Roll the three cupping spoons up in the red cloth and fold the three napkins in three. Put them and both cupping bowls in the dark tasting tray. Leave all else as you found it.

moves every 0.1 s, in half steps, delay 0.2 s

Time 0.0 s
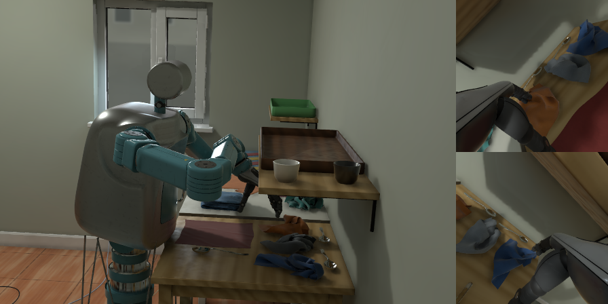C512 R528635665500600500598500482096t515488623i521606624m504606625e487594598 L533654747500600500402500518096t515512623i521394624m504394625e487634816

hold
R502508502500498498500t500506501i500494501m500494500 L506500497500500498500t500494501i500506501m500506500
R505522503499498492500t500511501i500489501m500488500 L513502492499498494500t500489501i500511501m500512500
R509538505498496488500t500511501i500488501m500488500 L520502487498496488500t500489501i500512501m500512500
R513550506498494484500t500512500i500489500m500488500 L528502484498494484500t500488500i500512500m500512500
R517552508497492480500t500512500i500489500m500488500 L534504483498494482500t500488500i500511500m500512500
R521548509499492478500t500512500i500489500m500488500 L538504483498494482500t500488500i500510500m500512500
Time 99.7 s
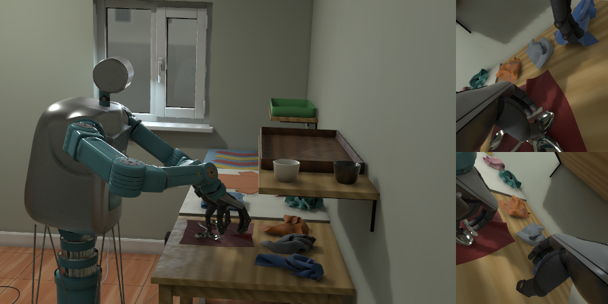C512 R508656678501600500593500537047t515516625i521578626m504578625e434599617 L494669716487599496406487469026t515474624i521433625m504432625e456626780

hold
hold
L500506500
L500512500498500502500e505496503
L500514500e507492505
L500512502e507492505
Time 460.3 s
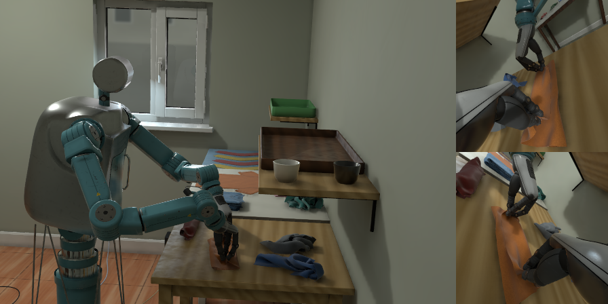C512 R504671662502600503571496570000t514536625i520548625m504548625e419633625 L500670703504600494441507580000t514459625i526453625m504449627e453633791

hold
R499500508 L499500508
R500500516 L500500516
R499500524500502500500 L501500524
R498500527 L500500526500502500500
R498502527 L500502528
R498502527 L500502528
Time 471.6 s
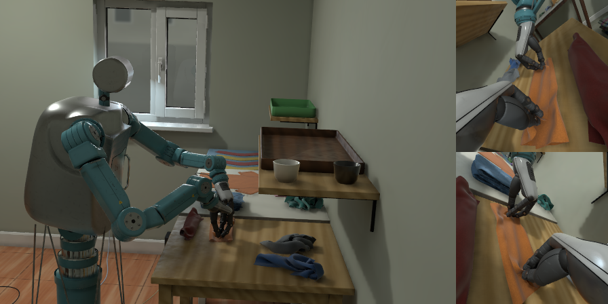C512 R499673720503600503580496560000t514536625i520548625m504548625e429647657 L502674762503600494452506587000t513459625i526453625m503450626e440629837

R500482498 L498482502
R498484498 L500486500
R498488498 L500490500
R500494498 L500494500
hold
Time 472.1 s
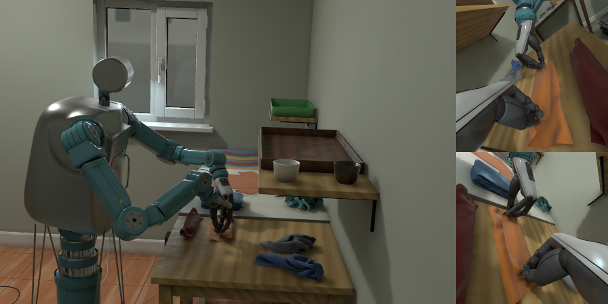C512 R499669719503600503580496560000t514536625i520548625m504548625e430646656 L502670762503600494452507588000t513459625i526453625m503450626e441628838

hold
hold
R498502498t503521492i499488495m500497498 L499502504t504481493i494508496m502507496
R495504497t502507497i501505501m500508500 L497504506t503497498i495498500m501495499
R493506495t501491499i502518502m500517501 L497506506t502515499i496481501m501484499
R493506495t502485500i502520501m500520501 L497506506t503522500i499479501m501481499
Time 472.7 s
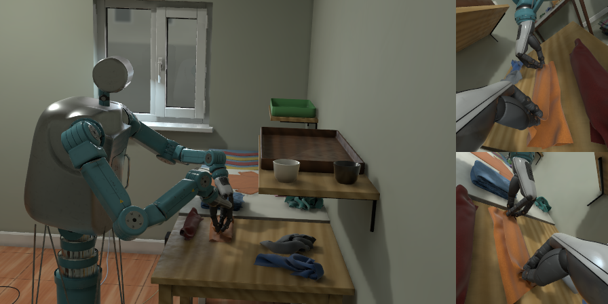C512 R499668719503600503580496560000t514536625i519548625m504548625e430646656 L502669762503600494452507588000t513458625i525453625m503449627e441627838

R494506497t500483501i501521499m500516501 L497506506t503522500i498478499m501484499
R494506497i500512499m500510500 L495506507t501511500i499489499
R493506495t500497500 L495508507t500503500m500497500
R493506495 L497506506
R493506495 L497506506
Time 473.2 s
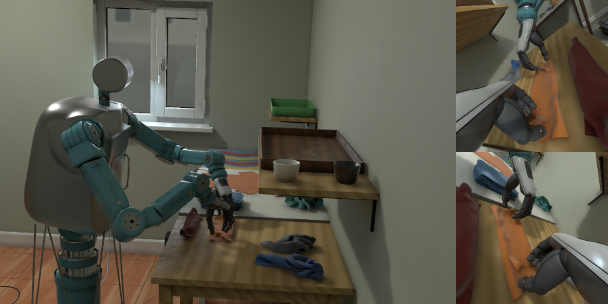C512 R497670718503600503580496560036t515521625i521573626m504572625e428646654 L501671764503600494452507587038t516480624i521427625m504428625e439628839

R495506497 L497506506
R498504498
hold
hold
R500492500 L500492500
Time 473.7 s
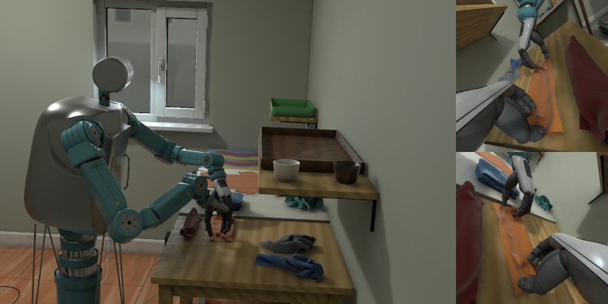C512 R496671717503600503580496560037t515521625i521573626m504573625e427647653 L500672765503600494452507588038t515480624i521427625m504427625e438628841

R500484500 L500484500
R500478500 L500478500
R500476500 L500476500
R500474500 L500476502
R500476500 L500476502
R500480500 L500480500
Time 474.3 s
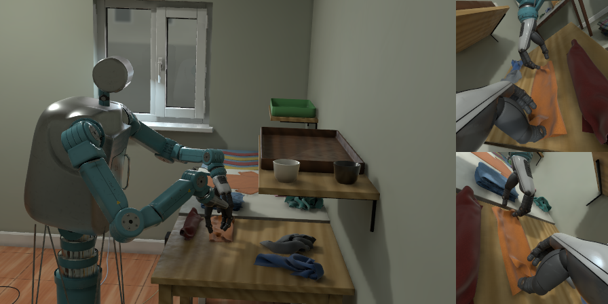C512 R496667717503600503580496560037t515521625i521573626m504573625e428646653 L500668765503600494452507588038t515480624i521427625m504427625e439627841

R500484500 L500484498
R500490500
hold
L500500500
hold
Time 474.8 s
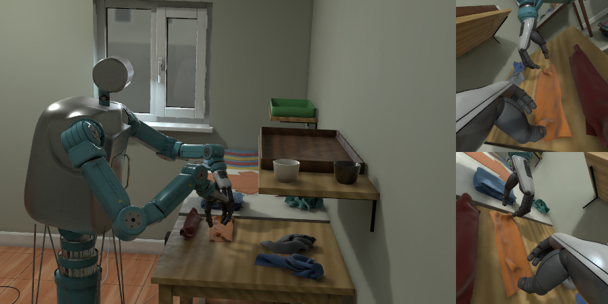C512 R496663717503600503580496560037t515521625i521573626m504573625e430645653 L500663765504600494452507588038t515480624i521427625m504427625e440625842

hold
R503502506t500508500i500493500m500494500 L501500496500502500500t500493500i500504500m500506500
R506502511500498500500t500513500i500488500m500489500 L505502491t500488500i500510500m500511500
R508504517t500514500i500487500m500488500 L506504487500502502500t500488500i500511500m500512500
R509506519500496498500t500503499i500497499m500499499 L506504483500504502500t500490500i500511500m500505500
R509506521502494498500t501509497i500493498m500497499 L505506481t500497500i500504500m500506500
R509508521502494498500t500503500i500497500m500495500 L505508481500504500500t500497500i500504500
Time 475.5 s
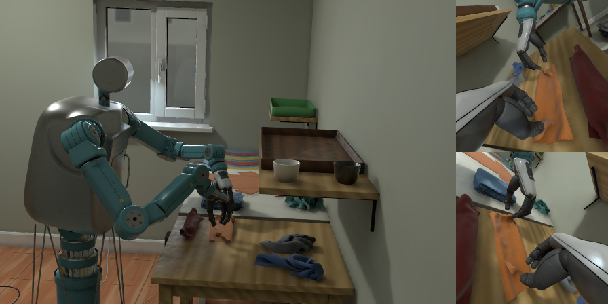C512 R497663718503600503580496561020t515530625i521565626m504565626e431645655 L501664764503600494453507588023t515472624i521433625m504435626e441625840

R509512521t500506499i500495499m500497500 L505510481502506500500t500496498i500502499m500503499
R509514519500494500500t501511496i500492497m500496498 L503512481t500498500i500501500m500501500
R508514515500494500500t500499500i501500500m500499500 L502514484500504500500t500497499i500502499m500502499
R506516511502496498500t500503499i500498500m500497500 L500516486500504502500t501491497i500505498m500504498
R503520510t500503500i500498500m500498500 L500520488t500501500i500500501m500499500
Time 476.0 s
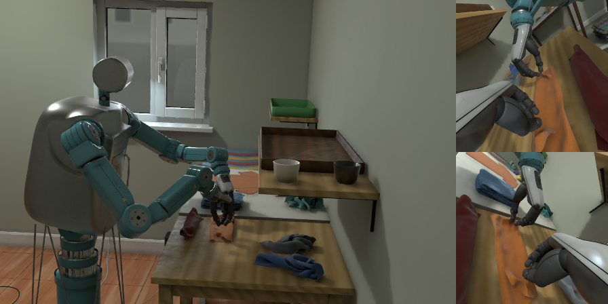C512 R499665724504600503577495564004t516539623i521556624m504559625e433644659 L502666759502600495457505590006t515463624i521442625m504442625e444627835

R501524508500498500500t500496501i500502500m500501500 L498524488t499500500i500499500m500500501
R501526508t499494502i500503501m500501501 L497526490t500496499i500502499m500501500
R503524506 L499524494t501490496i500506497m500504498
R502518498 L500518500t501492498i500504499
R501512490 L499512508t499507503i500497502m500497501
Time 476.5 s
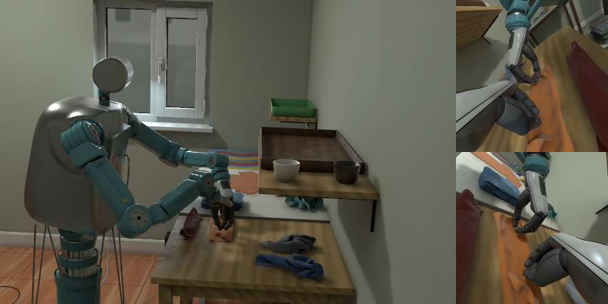C512 R500671727504600504575495566003t515539623i521556624m504558625e432645660 L502671756501600495458505591000t515460623i521444624m504444625e444629832

R497508480 L499508518
R494504475 L500506526
R496502470 L502502528
R496500472 L502500528t500502500
R496500472 L502502528
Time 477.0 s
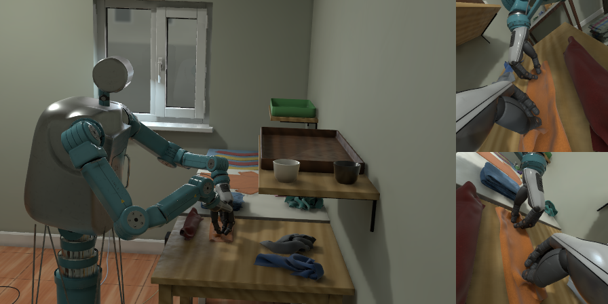C512 R500674724504600504575495566006t515537624i521557625m504558625e430646658 L502675759501600495458505591004t515462624i521443625m504443625e442630834

R494500473 L500502526
R494502473 L499502524
R496502474 L501500522
R497500476 L501500520t500502500
R497498480 L500500518
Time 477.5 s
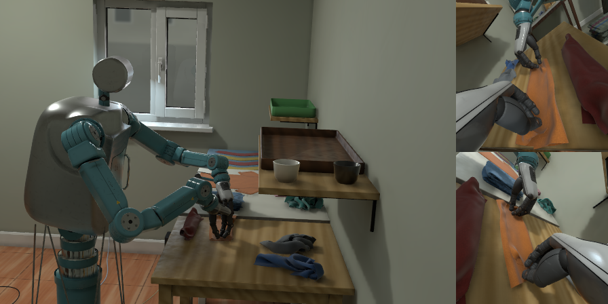C512 R499674716504600504575494566006t515537624i521557625m504558625e427646652 L502675766501600495458505591005t515463624i521443625m504443625e440628838

R498494484 L500496516
R500490486 L502490512t500502501
R500486488 L501484508t500501500
R499482492 L501482506t500499500
R499482494 L501484506
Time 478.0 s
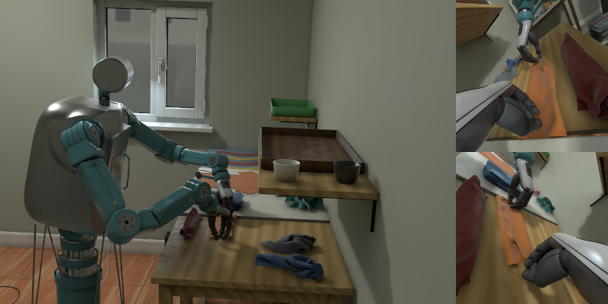C512 R498673711504600504575495566006t515537624i521557625m504558625e426645648 L502674770501600495458505591007t515465624i521443625m504443625e439627841

R499484494 L501484504
R501488494 L500486502
R499490496 L500490500
hold
L500498500
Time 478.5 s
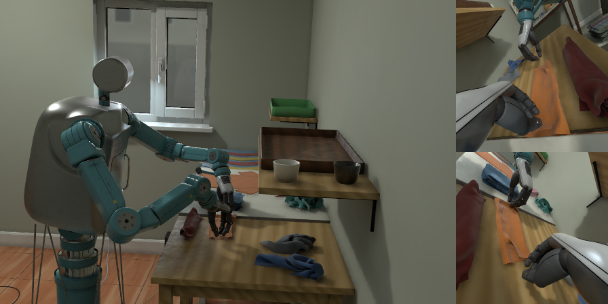C512 R498669709504600504575494566006t515537624i521557625m504558625e427644647 L502670771501600495458505591006t515464624i521443625m504443625e439625842

hold
hold
R502500512 L502496502500498500500
R503500522 L501494504498496498500
R502500530498500502500 L501490506498492498500
R503500534 L501488508498492498500
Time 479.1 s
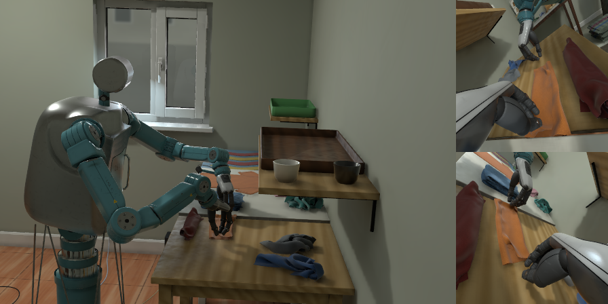C512 R498668710504600504575495566006t515536624i521557625m504558625e427644647 L502669771501600495458505591006t515464624i521443625m504443625e439625842

R503500534498500502500 L503484506498490498500
R502500532498500502500 L503484504498490500500
R502500528 L503482504498490500500
R502500526498500502500 L503480504498490498500
R501504522 L504476501495486497500
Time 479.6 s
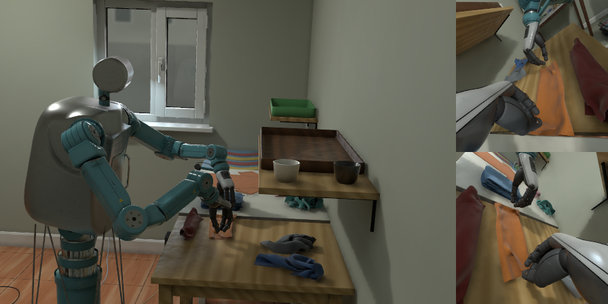C512 R498668718502600502575497566006t515536624i521557625m504558625e431644654 L503665773503600493451507587006t515464624i521443625m504443625e438624844

R501510520498500500500 L506474499495482497500
R500520516 L508474499495482497500e499490508
R500522514498500502500 L508474501495484497500
R500520512 L508478501497486496500
R499514508 L506482499498490498500
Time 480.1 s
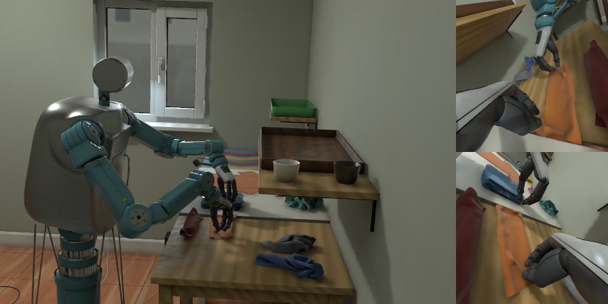C512 R499671724501600501575499566006t515536624i521557625m504558625e433645658 L504659773506599491440511579006t515464624i521443625m504443625e437623846

R499510504
L502496500500498500500
R500500500
hold
hold
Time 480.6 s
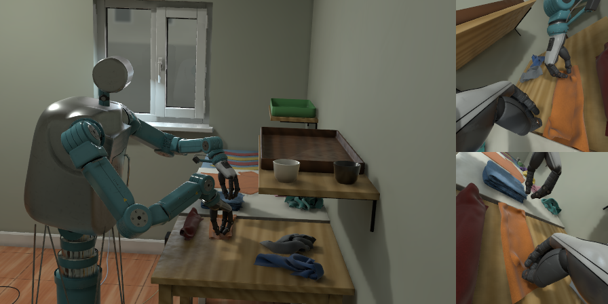C512 R499674726500600500575500566006t515536624i521557625m504558625e432645660 L506655773508599490434513574006t515464624i521443625m504443625e437622847

hold
R500502500
hold
R500502500
R500502500
hold
R499502496
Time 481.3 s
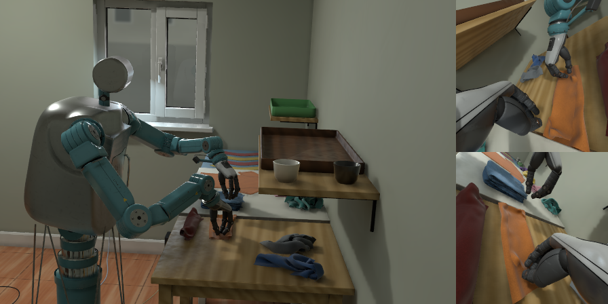C512 R499674726500600500575500566006t515536624i521557625m504558625e432645660 L506655773508599490434513574006t515464624i521443625m504443625e437622847

R501502490
R500504486
R500504484
R498504482
R498504482
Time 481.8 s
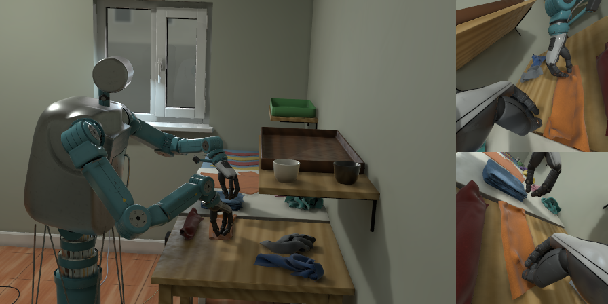C512 R499675724500600500575500566006t515536624i521557625m504558625e431645659 L506655773508599490434513574006t515464624i521443625m504443625e437622847

R500504484
R500504484
R500504482
R498504482
R498504486
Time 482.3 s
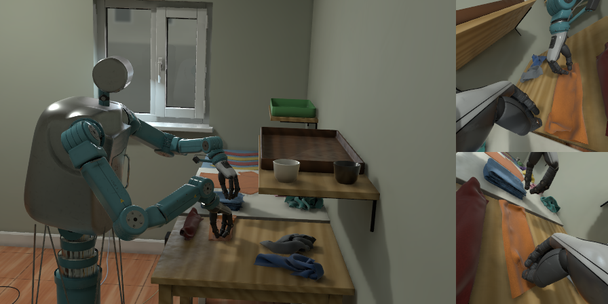C512 R498675720500600500575499566005t515537624i521557625m504557625e430645656 L506655773508599490434513574006t515464624i521443625m504443625e437622847

R499504492
hold
Ri500501501
Rt500499501
Rm500501501
hold
R500496500500500500500i500501500
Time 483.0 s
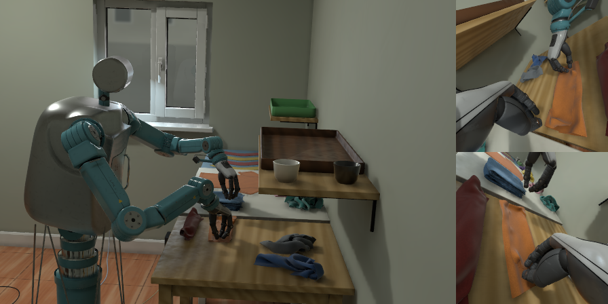C512 R498675717500600500575499566005t515536624i521557625m504557625e429645654 L506655773508599490434513574006t515464624i521443625m504443625e437622847

R500486498500502500500m499501500
R499476496t500499500
R499466494502504498500
R499462492503506495500t500500499m501499500
R501460490503508494500i500499500
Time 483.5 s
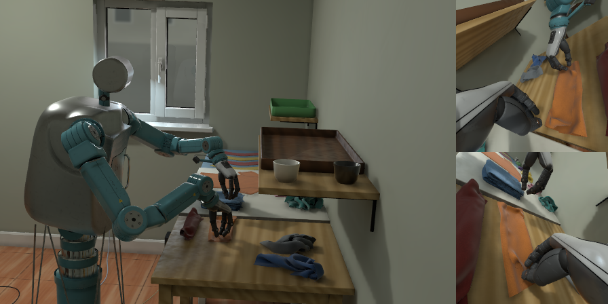C512 R498672717500600500575499566007t515536625i521558626m504558626e430645653 L506655773508599490434513574006t515464624i521443625m504443625e437622847

R504462485505510493500
R507462481505512493500
R509464479505512493500
R509466479505512493500
R511470478505510493500
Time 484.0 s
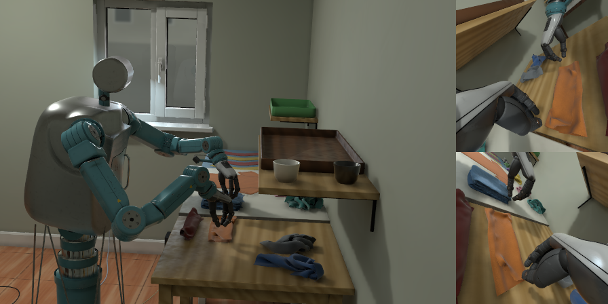C512 R499661713507600504581492558006t515536624i521557626m504557626e430644651 L506655773508599490434513574006t515464624i521443625m504443625e437622847

R509478481503508495500
R508486485502506498500
R503494494
hold
hold
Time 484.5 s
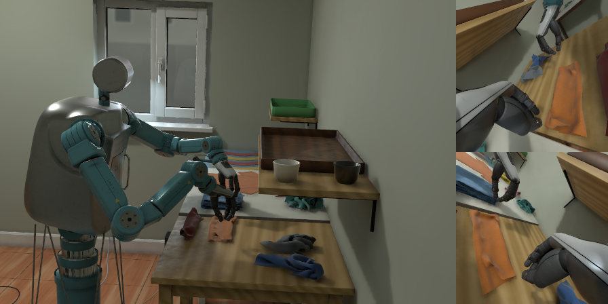C512 R502655709511599507584487552006t515536624i521557626m504557626e429643648 L506655773508599490434513574006t515464624i521443625m504443625e437622847

B500498500
B500488500
B500473500
B500458500
B500449500
B500445500
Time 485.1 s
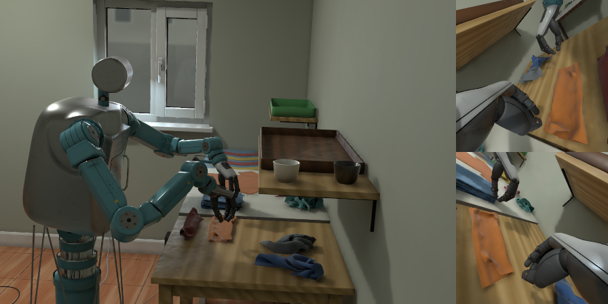C512 R501655704511599506585487552006t515536624i521557626m504557626e429643643 L505655768508599489434514574006t515464624i521443625m504443625e436622841

B500446500
B500452500
B500463500
B500478500
hold
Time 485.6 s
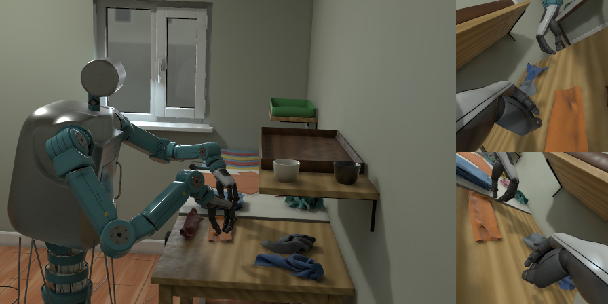C512 R500655674511599507585487552006t515536624i521557626m504557626e428643614 L504655738508599490434513574006t515464624i521443625m504443625e435622813

hold
hold
hold
hold
hold
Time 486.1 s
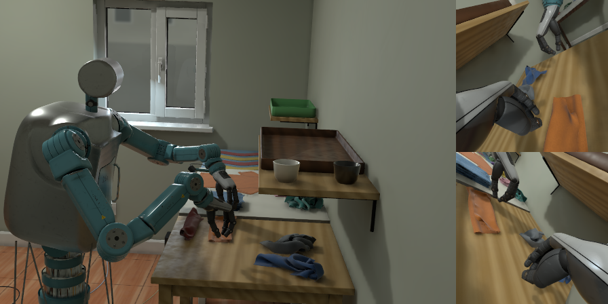C512 R500655669511599507584487552006t515536624i521557626m504557626e427643609 L504655734508599490434513574006t515464624i521443625m504443625e435622807

R510500497t500499501i500502500m500502500 L507498493498504498500t500502500i500498500m500498500
R521500489t500494501i500507500m500507500 L516496484498508498500t500507500i500493500m500492500
R532500485t500488500i500513500m500512500 L525494476497510496500t500513500i500488500m500487500
R536500483t500487500i500514500m500513500 L526494472495512497500t500513500i500487500m500487500
R538502485i500509500 L528494470495512497500t500509500
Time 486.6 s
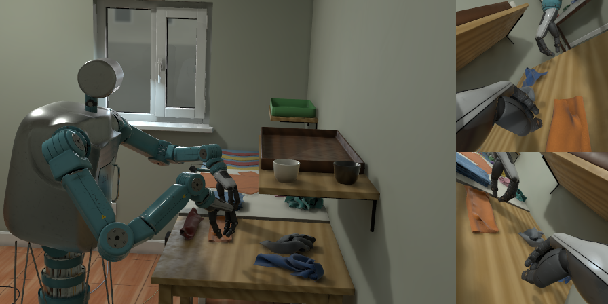C512 R502655668511599507585487552010t515534625i521559626m504560625e428642608 L506655732509599489436515576011t515466624i521440625m504440625e436622806

R538502485 L528496470495514497500
R537502487 L528498470495514497500
R535502487 L528498470495514497500
R535504489 L528498468495514497500
R535506491 L528500468497514496500
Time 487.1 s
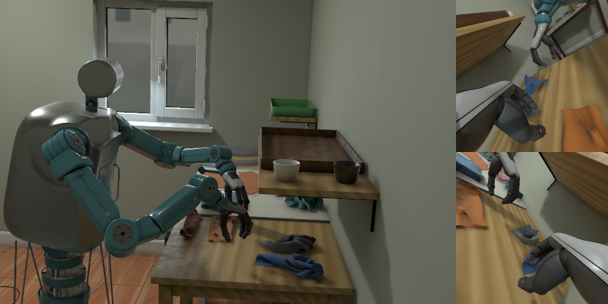C512 R511656664511599507585487552036t515521625i521573626m504573626e432639609 L513653724510598484446519582037t515479624i521427625m504427625e443623798

R533508493498500502500 L528500468498514498500
R531510494 L528500468498512498500
R529512494 L526500468498512498500
R525512494498500500500 L522500471498512498500
R520508497 L517500477498510498500
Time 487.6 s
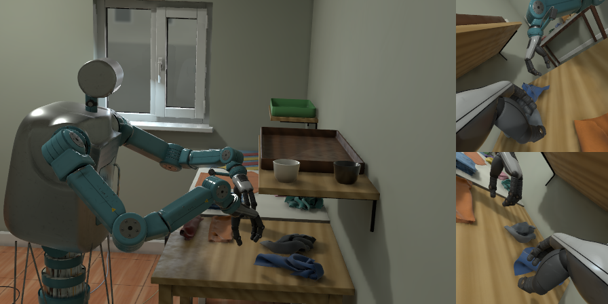C512 R520657662510599506585488552036t515521625i521573626m504573626e437636611 L520653715509597480457523588037t515479624i521427625m504427625e450622788

R514506498 L512500484
R508504499500500502500 L505500493500502500500
hold
hold
hold
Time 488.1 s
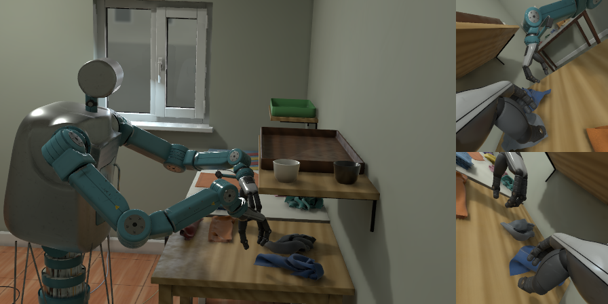C512 R525660661509599506585490552036t515521625i521573626m504573626e440634613 L524653710509597478464524590037t515479624i521427625m504427625e454621781

hold
hold
L502500502
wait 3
R507504507503500494500
R514508512507500489500
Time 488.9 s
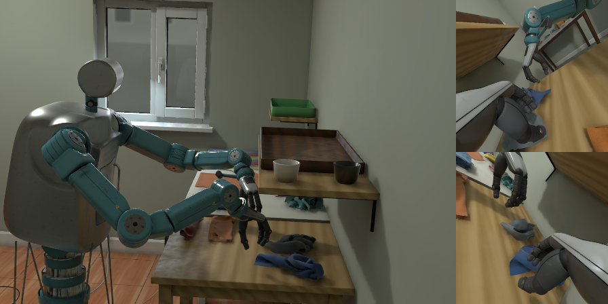C512 R525660661508599506585490552036t515521625i521573626m504573626e440634613 L524653710509597478464524590037t515479624i521427625m504427625e454621781

R519512518508500485500
R519516518510502483500
R517520518512500482500
R516522514512500482500
R514524510512500482500
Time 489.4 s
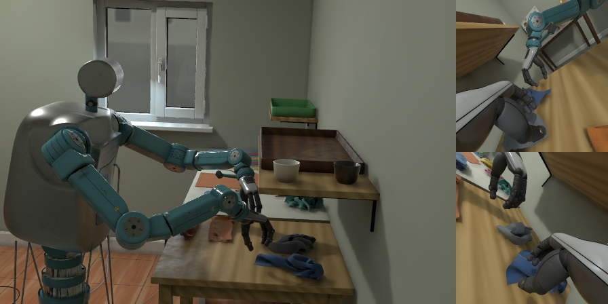C512 R529662664518598511583479551036t515521625i521573626m504573626e438637615 L524653710509597478464524590037t515479624i521427625m504427625e454621781

R511526509510500484500
R509526507507500489500
R507526507
R505524505
R502518502
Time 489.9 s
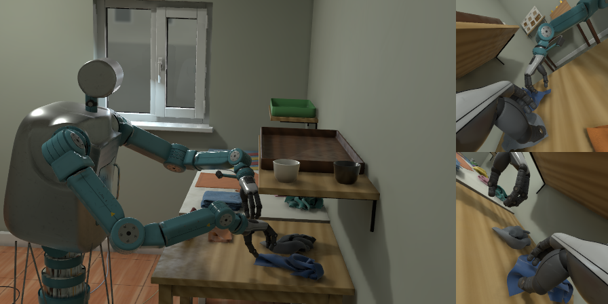C512 R533668667531593520579463549036t515521625i521573626m504573626e434641617 L524653710509597478464524590037t515479624i521427625m504427625e454621781

R502510500
hold
R500500500
hold
hold
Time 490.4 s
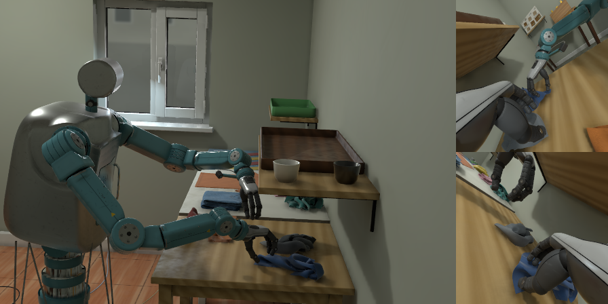C512 R534672668532593520579463549036t515521625i521573626m504573626e434642618 L524653710509597478464524590037t515479624i521427625m504427625e454621781

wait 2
R500502500
hold
R500504500
hold
R500504500
R494504499
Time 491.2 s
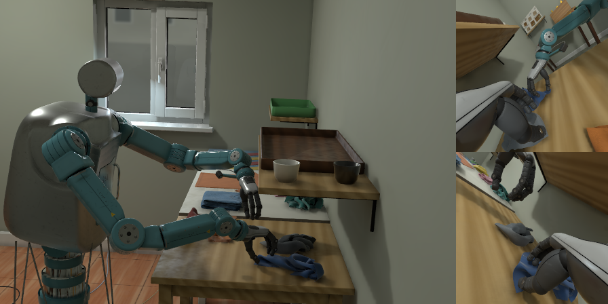C512 R534672668532593520579463549036t515521625i521573626m504573626e434642618 L524653710509597478464524590037t515479624i521427625m504427625e454621781

R485506494
R479506491t500499500
R474504489t500498500
R474504489t500496500
R476504487
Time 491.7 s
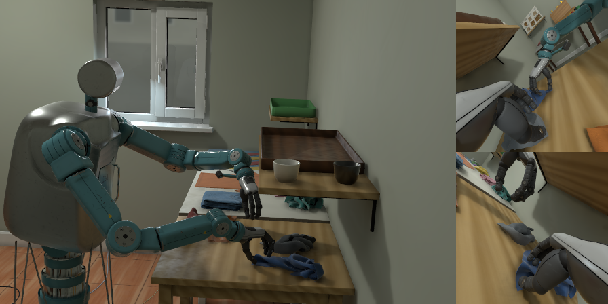C512 R531673667532593520579462549034t515523624i521573626m504573626e432643617 L524653710509597478464524590037t515479624i521427625m504427625e454621781

R476504487t500495500
R474506489t501495500
R474506489
R474506489t501495501
R474504489t500494501
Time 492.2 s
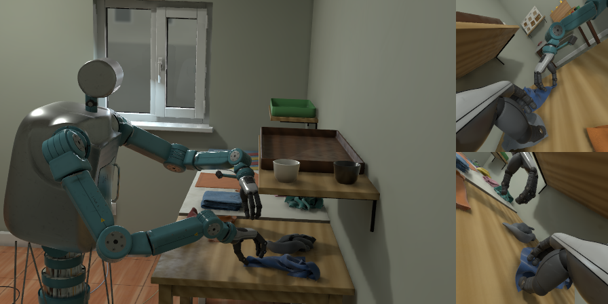C512 R524673664532593520579462549035t515523624i521573626m504573626e426646613 L524653710509597478464524590037t515479624i521427625m504427625e454621781

R474506489t500494501
R481506491t500494501
Rt500494501
Rt500493501
hold
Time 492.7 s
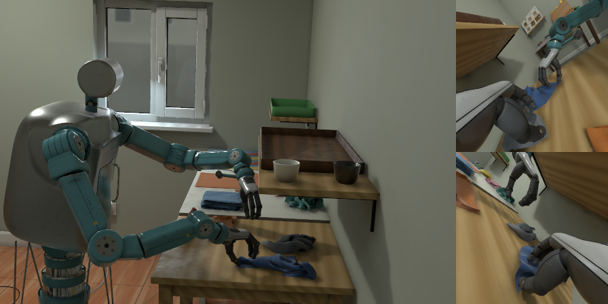C512 R518673662532593520579462548036t515522624i521573626m504573626e421648609 L524653710509597478464524590037t515479624i521427625m504427625e454621781

hold
R490508497
R477506495
R467506494t500493501
R463506495
R463506495
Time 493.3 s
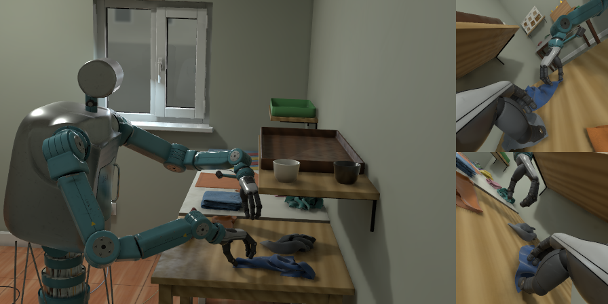C512 R515673661532593520579462549037t515521624i521573626m504573626e419648608 L524653710509597478464524590037t515479624i521427625m504427625e454621781

R465508493
R465506493t500494501
R463506495
R463506495
R463508495
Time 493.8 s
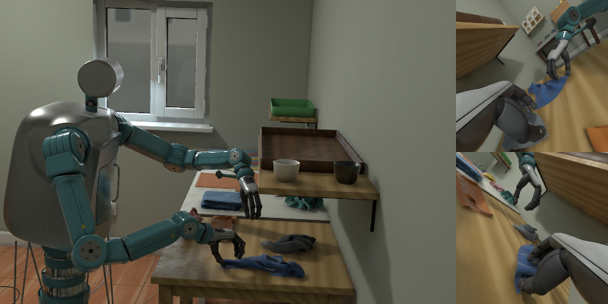C512 R506672660532593520579462548038t515520625i521573626m504573626e411650604 L524653710509597478464524590037t515479624i521427625m504427625e454621781

R463506493
R463506493
R463506495t500495500
R463506495
R465506495
